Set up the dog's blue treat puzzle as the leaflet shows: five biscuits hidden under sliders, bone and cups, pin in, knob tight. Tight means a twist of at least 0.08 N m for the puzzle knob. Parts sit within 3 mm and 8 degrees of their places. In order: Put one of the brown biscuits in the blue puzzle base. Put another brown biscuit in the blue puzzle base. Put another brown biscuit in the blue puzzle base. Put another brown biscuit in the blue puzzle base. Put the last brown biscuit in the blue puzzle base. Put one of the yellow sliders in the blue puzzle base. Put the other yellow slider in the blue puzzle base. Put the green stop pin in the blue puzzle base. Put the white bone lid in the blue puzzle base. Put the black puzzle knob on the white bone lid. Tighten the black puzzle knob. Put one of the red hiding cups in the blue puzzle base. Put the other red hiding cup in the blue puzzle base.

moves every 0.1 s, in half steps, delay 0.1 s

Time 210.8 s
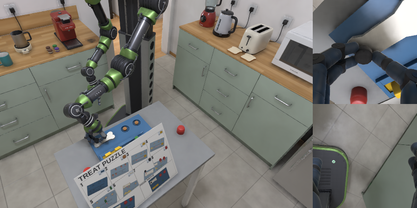C545 R381777529467592480407471520126t500425646i512574647m488574647e416676611 L428728404499600500599501483018t500518644i512483646m488483646e460657475

L500498500498634499500t500484494
L500498500498636499500
L501498502498636501500
L501498502498636501500
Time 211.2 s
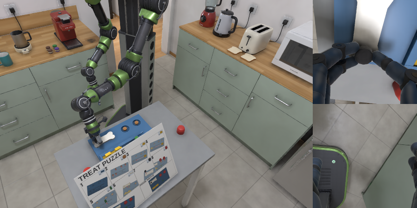C545 R381777529467592480407471520126t500425646i512574647m488574647e416676610 L428728404500600501559501419017t500518644i512483646m488484646e467668486

L499498502498636501500
L499496502496630501500t500488495i500509497m500509497
L501496502497598503500t500496499i500503499m500503499
L501498502497552503500t500501500i500499500m500499500
